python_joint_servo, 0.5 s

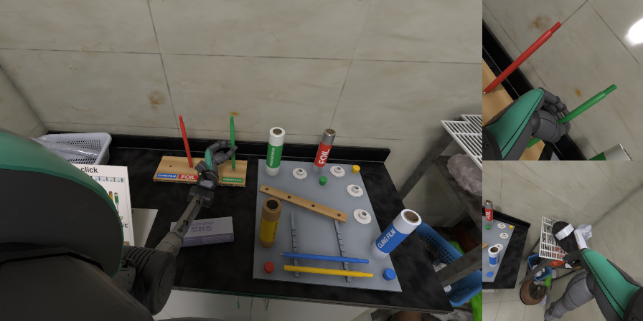R joints 2 105 12 110 94 -64 25, 452 -389 1299, 0 0 -100, 100 0 0, 96, tips 15 -12 123, 21 106 124, 4 106 125, -13 107 122, -28 104 102. L joints 13 5 22 52 -12 26 101, 584 394 938, 94 -34 1, -34 -94 -1, 8, tips 15 -35 124, 23 -59 125, 5 -58 125, -10 -43 56, -22 -42 51. Torso joints 435. Base. Head 31 45. Camera 71 42 1497, 60 37 -71, 52 -85 0
right.servo_j([0.028, 1.829, 0.215, 1.917, 1.639, -1.109, 0.437])
right.gripper.move(0.096)
right.move_thumb(0.015, -0.012, 0.123)
right.move_index(0.021, 0.106, 0.124)
right.move_middle(0.004, 0.106, 0.125)
right.move_ring(-0.013, 0.107, 0.122)
right.move_little(-0.028, 0.104, 0.102)
left.servo_j([0.219, 0.079, 0.383, 0.913, -0.217, 0.454, 1.758])
left.gripper.move(0.008)
left.move_thumb(0.015, -0.035, 0.124)
left.move_index(0.023, -0.059, 0.125)
left.move_middle(0.005, -0.058, 0.125)
left.move_ring(-0.010, -0.043, 0.056)
left.move_little(-0.022, -0.042, 0.051)
torso.move(0.435)
base.move(0.000, 0.000, 0.000)
head.move(0.547, 0.789)

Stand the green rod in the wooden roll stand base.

left.servo_j([0.238, 0.085, 0.385, 0.876, -0.216, 0.471, 1.753])
left.gripper.move(0.000)
left.move_thumb(0.017, -0.057, 0.115)
left.move_index(0.022, -0.048, 0.121)
left.move_middle(0.005, -0.047, 0.121)
left.move_ring(-0.011, -0.042, 0.056)
